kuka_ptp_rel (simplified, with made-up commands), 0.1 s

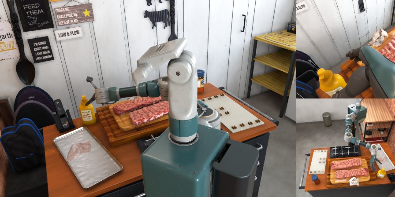R joints 86 43 -94 74 -152 69 -29, 781 -325 170, 79 8 -61, 10 -100 0, 96, tips 15 -12 123, 21 106 124, 4 107 126, -12 106 122, -28 104 102. Torso joints 774. Base. Camera -207 476 826, 53 -70 -48, -82 -57 -8

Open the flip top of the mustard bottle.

PTP_REL {A1 -0.15, A2 -1.38, A3 0.09, A4 -3.14, A5 0.31, A6 -1.55, A7 -0.89}
